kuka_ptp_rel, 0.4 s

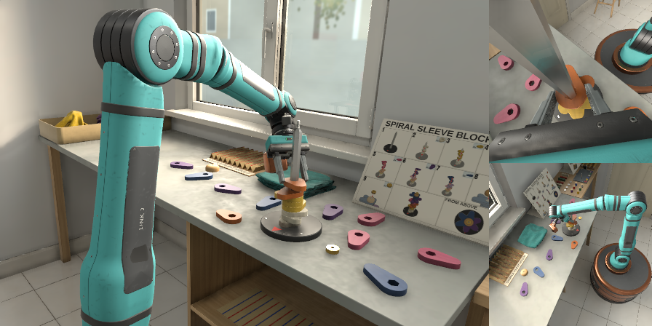R joints -14 4 108 -29 99 -43, 582 20 143, -33 -58 -74, -87 49 0, 55. Base. Camera -186 -596 467, 66 70 -28, 73 -68 3

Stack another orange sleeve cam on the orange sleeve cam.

PTP_REL {A1 0.14, A2 0.09, A3 0.37, A4 0.19, A5 -0.76, A6 0.07}
GRIP(48.8)
